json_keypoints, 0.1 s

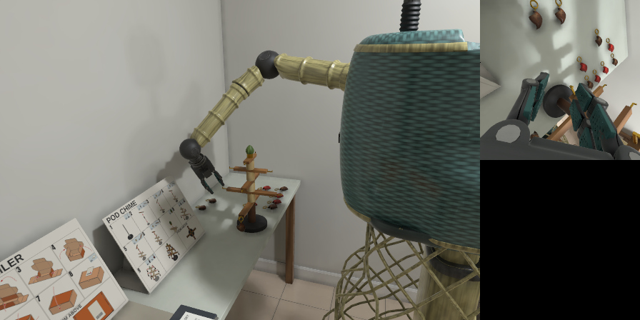R 765 -200 202, -15 -50 -85, -61 -64 48, 47. Base. Camera 49 1016 803, 41 -85 -33, -91 -42 -4
{"arm": {"points": [783.4, -140.3, 304.8, 785.8, -178.7, 186.2, 745.0, -221.3, 218.2]}, "base": [0.0, 0.0, 0.000]}

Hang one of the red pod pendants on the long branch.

{"arm": {"points": [801.4, -213.1, 293.9, 792.8, -233.4, 171.3, 763.5, -286.3, 200.5]}}
